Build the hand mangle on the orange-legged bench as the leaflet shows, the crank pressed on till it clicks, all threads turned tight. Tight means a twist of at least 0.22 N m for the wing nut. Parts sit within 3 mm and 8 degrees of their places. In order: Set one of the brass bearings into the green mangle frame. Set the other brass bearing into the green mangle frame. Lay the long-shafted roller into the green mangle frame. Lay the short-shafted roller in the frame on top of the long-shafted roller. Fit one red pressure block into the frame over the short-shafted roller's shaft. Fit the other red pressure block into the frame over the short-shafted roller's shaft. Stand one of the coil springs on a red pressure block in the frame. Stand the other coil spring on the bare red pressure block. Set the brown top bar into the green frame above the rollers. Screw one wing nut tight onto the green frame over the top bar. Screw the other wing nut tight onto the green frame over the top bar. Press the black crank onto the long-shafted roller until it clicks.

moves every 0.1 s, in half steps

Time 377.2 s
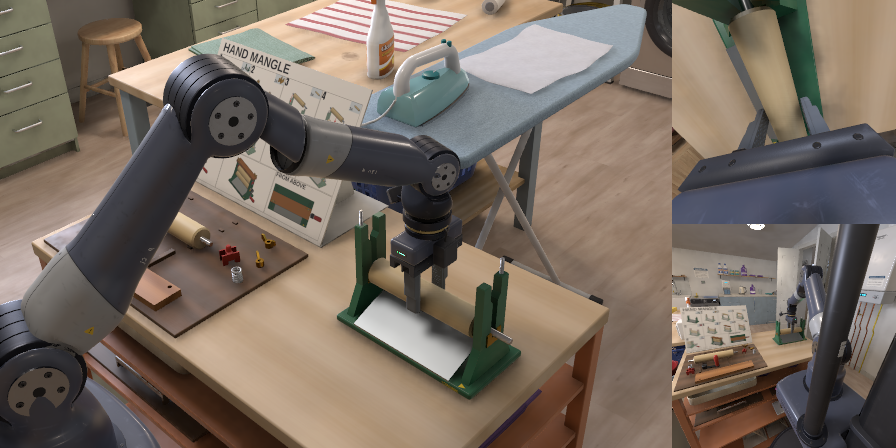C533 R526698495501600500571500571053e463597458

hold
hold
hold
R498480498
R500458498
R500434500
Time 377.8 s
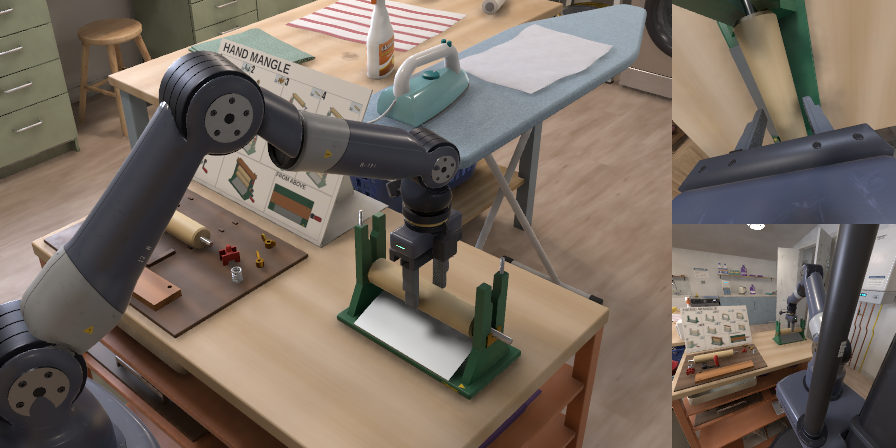C533 R526694495501600500571500571054e461596457

R498416500
R492404502
R484402510
R460422528
R436448544500498500508
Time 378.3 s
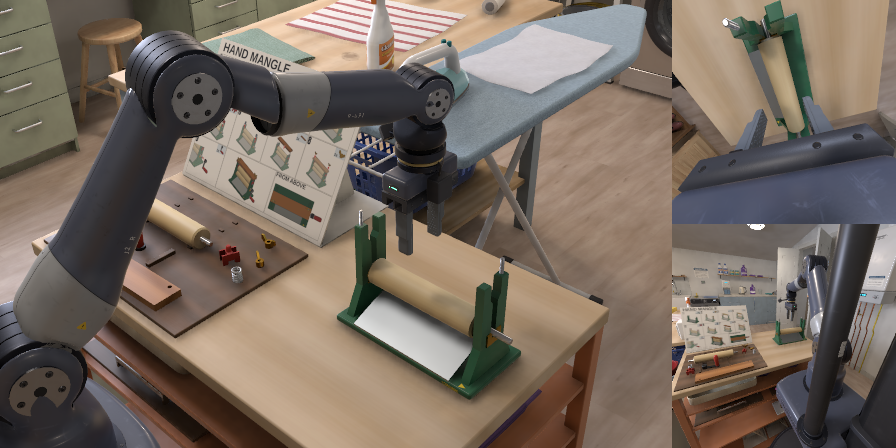C533 R522671498501600500571499571054e453588455

R420482554
R416504558
R414516562
R414516560502500502500
R414516560
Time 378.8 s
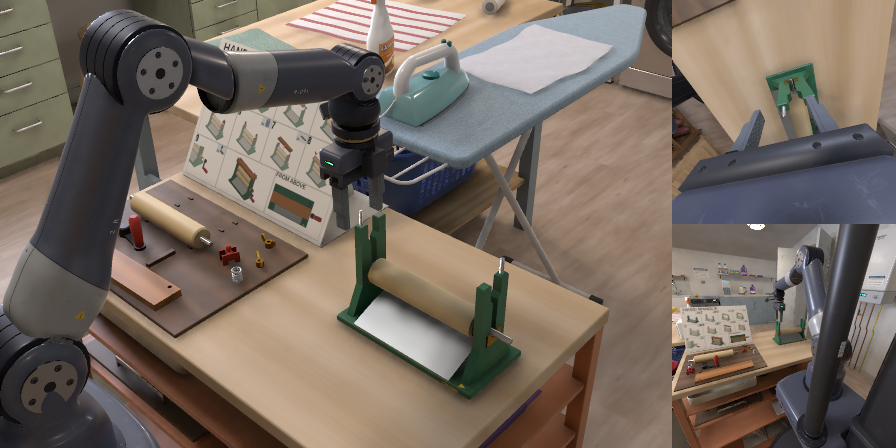C533 R500671514501600500570499571062e442584460

R414516560
R414516560
R414516560
R416516560
R414518560
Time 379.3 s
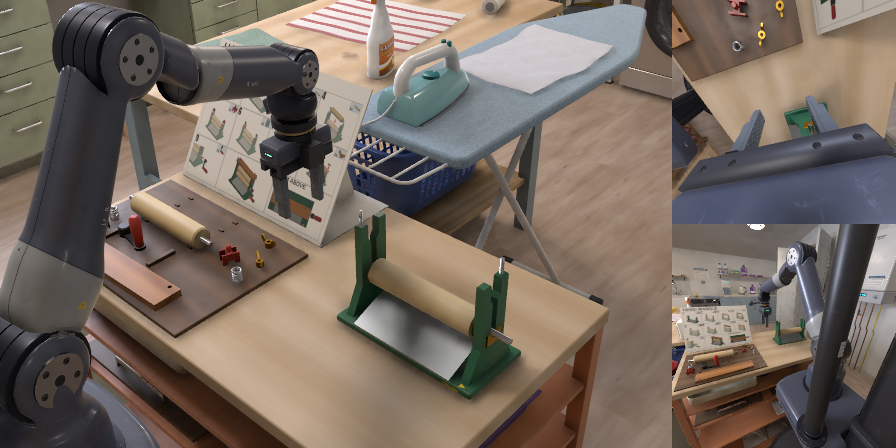C533 R477676531501600500570499571062e433583467

R414518558
R414518558
R416518560
R416518560
R416518558500498502500
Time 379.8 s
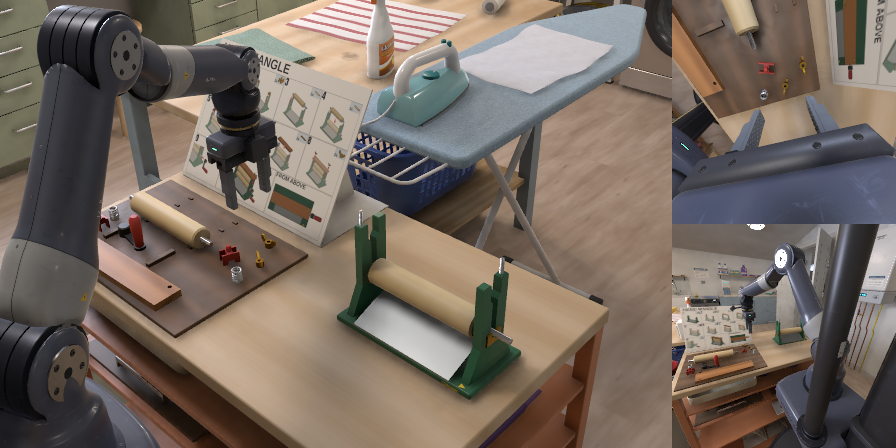C533 R454681547501600500570500571062e425587476

R414518560
R414518560
R416518558
R418518556
R418518556
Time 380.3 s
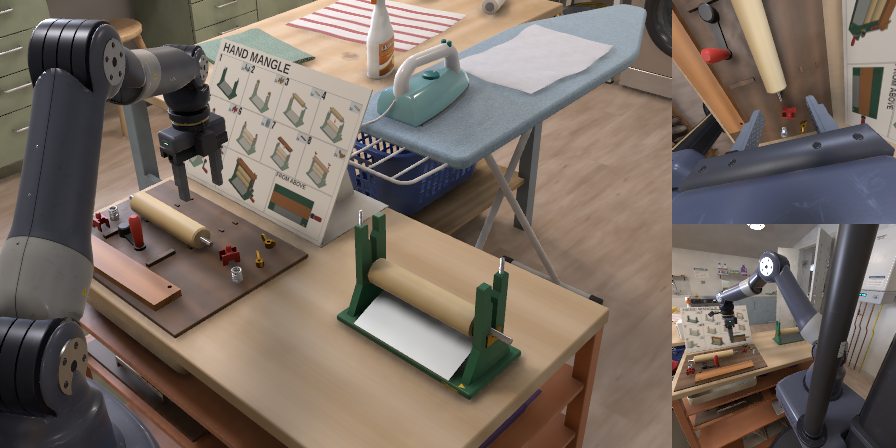C533 R431686564500600499570500572062e417594488

R426518552
R436516544
R448516536
R456516528
R472518518
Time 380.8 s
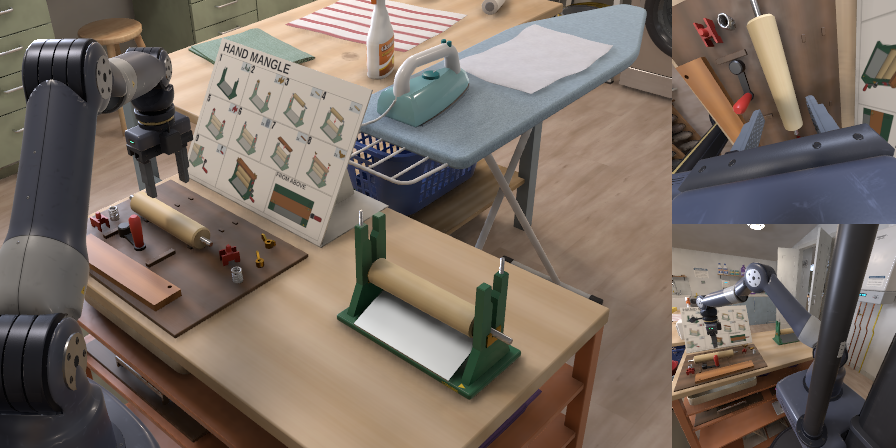C533 R414692576500600499570500572062e410603497

R488518506
R496510500
R498504498
hold
hold
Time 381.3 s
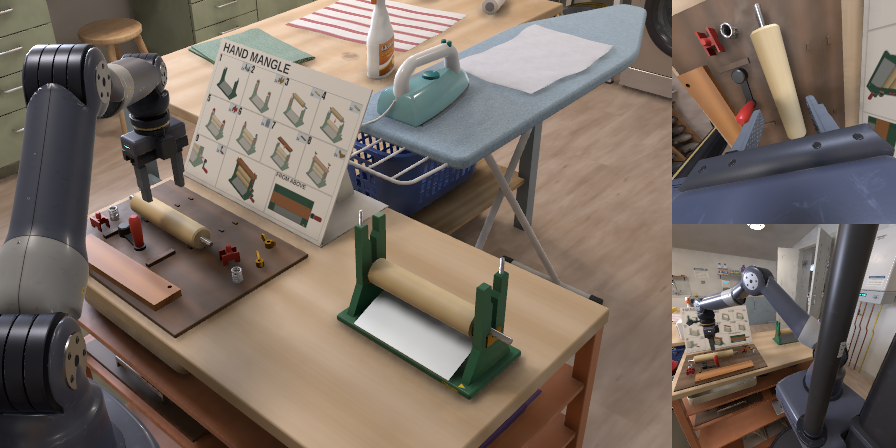C533 R412694577500600500569500572062e409605498

hold
hold
hold
R504496498
hold
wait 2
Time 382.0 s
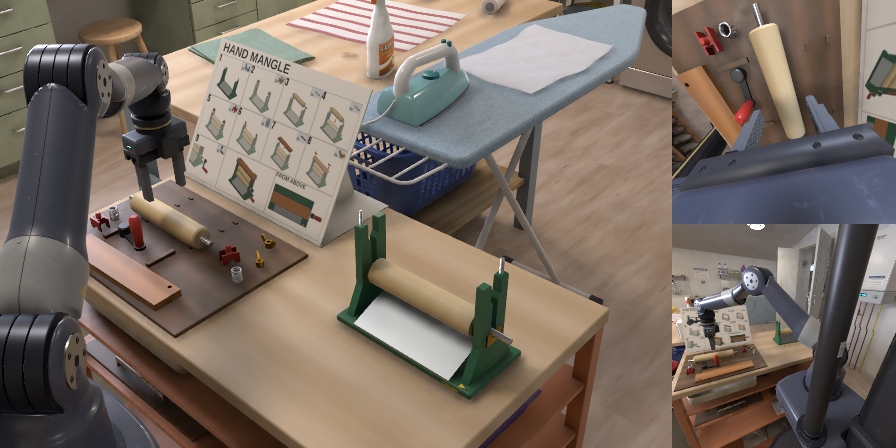C533 R413694577500600500569500572062e409605498

R500516496
R500532496502500500500
R500546498
R500552500
R500552498
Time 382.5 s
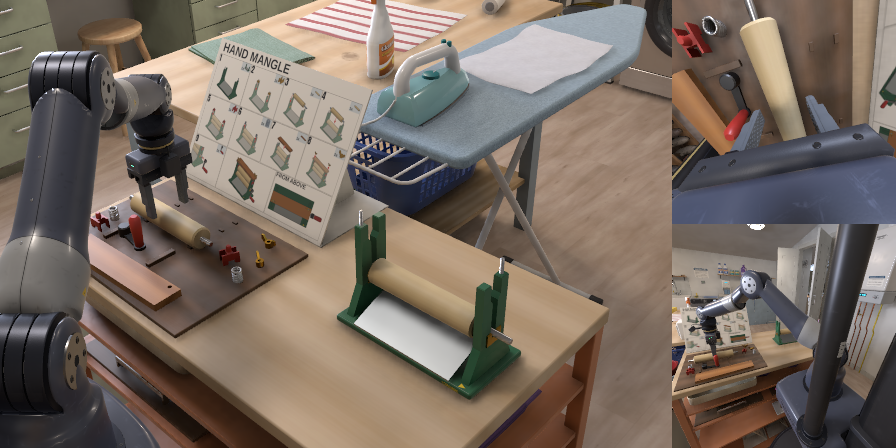C533 R413705577500600500569500572062e409609501

R500544496
R502530498
R502520498
R500508498
hold
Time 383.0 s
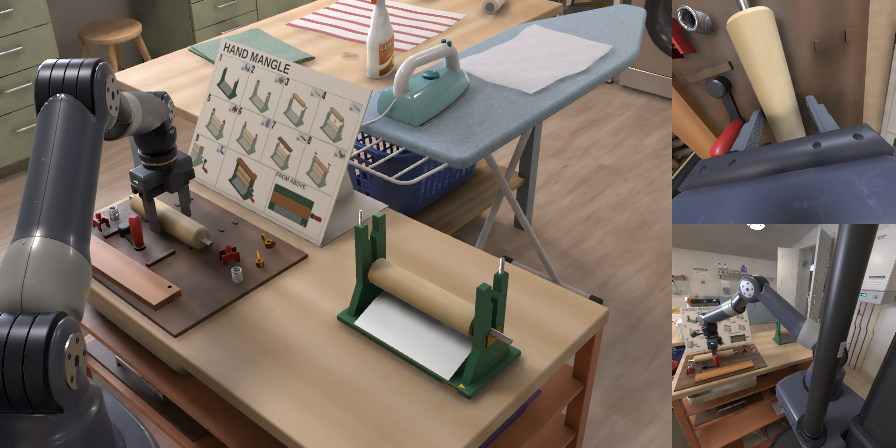C533 R413712577500600500570500572062e409612503

hold
R500498498500500500460
R500498498500500500460
R500498498500500500460
R500498496500500500460
R500498498500500500460
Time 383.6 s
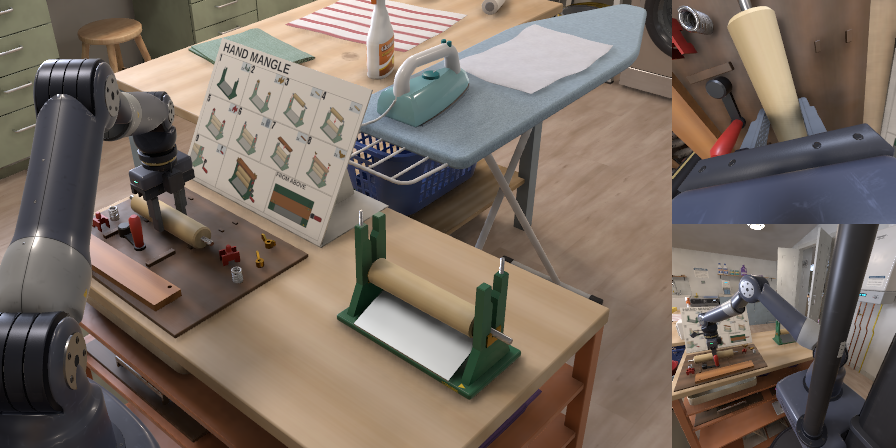C533 R413712577500600500569500572044e409612503

R500498498500500500490
R500498498500500500490
R500498498500500500490
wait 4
R500478498
R502454496
R510426492
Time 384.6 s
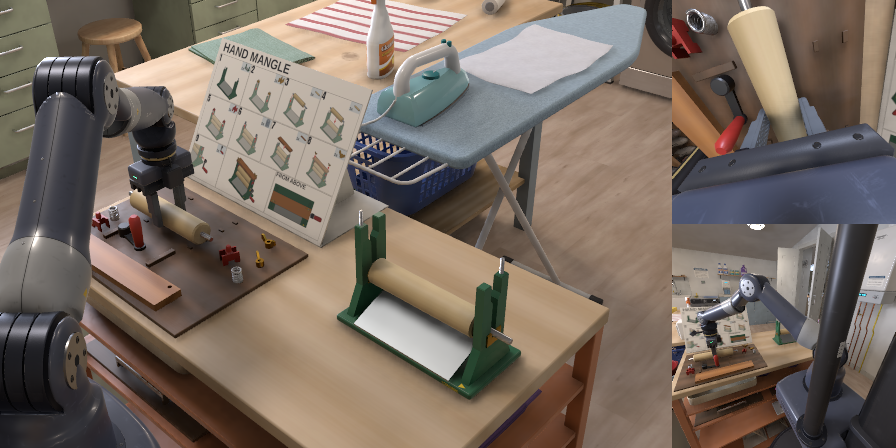C533 R413708577500600500569500572044e409610502

R520410484
R542412468
R562426452
R578438442
R582446438
